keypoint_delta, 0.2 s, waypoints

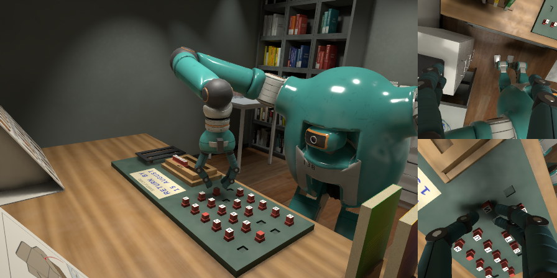R 35 318 667, 5 100 4, 99 -5 15, 24, tips 0 -22 146, 12 20 146, -12 20 147. L 472 54 484, -1 100 1, -77 -1 64, 126, tips 0 75 145, 12 -74 147, -12 -74 147. Base. Camera 376, 1 29 96, 100 -4 0

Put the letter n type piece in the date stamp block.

R500509500509500501491501499t500506500i500496500m500495500 L500500500 B500500500
